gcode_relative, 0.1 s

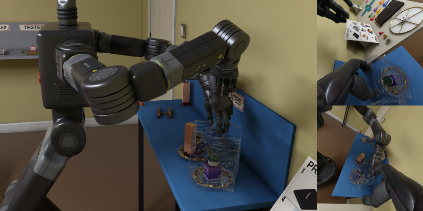R 383 -362 342, 0 0 -100, 34 94 0, 56, tips 15 11 125, 24 82 125, 6 82 126, -10 40 66, -22 39 59. L 462 -199 203, 16 14 -98, -19 98 11, 49, tips 15 -15 125, 24 -79 125, 7 -79 125, -10 -41 66, -21 -39 60. Base. Camera 33 -1186 648, 21 92 -33, 98 -22 1

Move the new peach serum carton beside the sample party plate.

T1 G91 G1 X0.0 Y0.0 Z0.0 A0.0 B0.0 C0.0 S55.9
T2 G91 G1 X0.2 Y0.3 Z12.4 A0.0 B0.0 C0.0 S49.1
